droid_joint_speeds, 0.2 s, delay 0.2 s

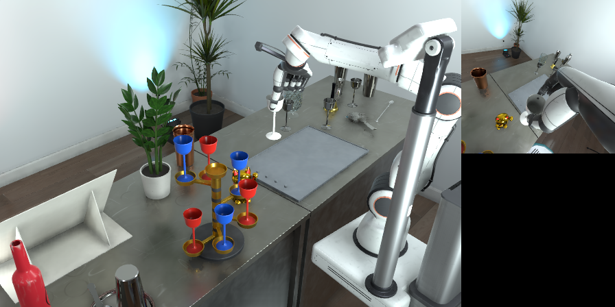R joints -25 -20 105 -63 91 61, 496 77 449, 21 14 -97, 57 -82 1, 32, tips 22 29 177, 22 100 178, 9 64 89, -14 61 79, -31 60 72. Torso joints 585. Base. Camera -532 1072 1115, 67 -52 -53, -61 -79 0

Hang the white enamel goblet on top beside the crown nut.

[-0.64, 0.42, -0.55, -0.43, 0.66, 0.11, 0.88, 0.000, 0.000, 0.000, 0.000, 0.000, 0.000, 0.000, 0.000, 0.000, 0.000, 0.000, 0.000, 0.000, 0.000, 0.000, 0.000, 0.000, 0.000, 0.00]
